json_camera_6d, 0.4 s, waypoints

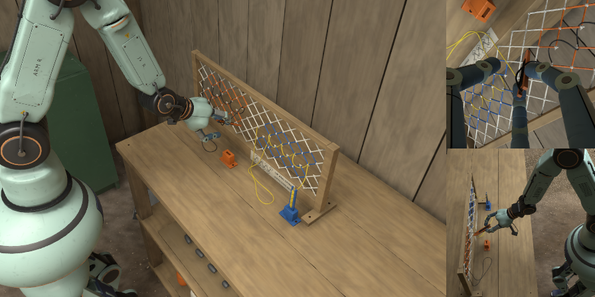R -6 -76 1182, 62 18 77, 34 -94 -5, 30, tips 0 -36 147, 14 6 148, -16 7 149. Base. Camera 1742, -1 -74 -68
{"arm": {"position": [-0.006, -0.076, 1.182], "rotation": [-0.711, -0.287, 0.642, 0.337, -0.940, -0.048], "gripper": 0.030, "thumb": [0.000, -0.036, 0.147], "index": [0.014, 0.006, 0.148], "middle": [-0.016, 0.007, 0.149]}, "base": [0.000, 0.000, 0.000]}

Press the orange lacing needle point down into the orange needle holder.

{"arm": {"position": [0.002, -0.075, 1.192], "rotation": [-0.688, -0.341, 0.640, 0.605, -0.756, 0.249], "gripper": 0.015, "thumb": [0.000, -0.035, 0.146], "index": [0.007, 0.005, 0.145], "middle": [-0.009, 0.005, 0.146]}, "base": [0.000, 0.000, 0.000]}
